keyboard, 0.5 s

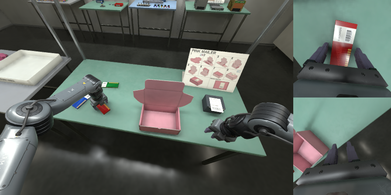R 333 568 208, -4 97 23, 74 19 -65, 30. L -346 693 470, -19 97 17, 70 1 72, 82. Base. Head 8 52. Camera 711, 0 79 61, 100 0 0

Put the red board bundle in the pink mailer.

L> x29
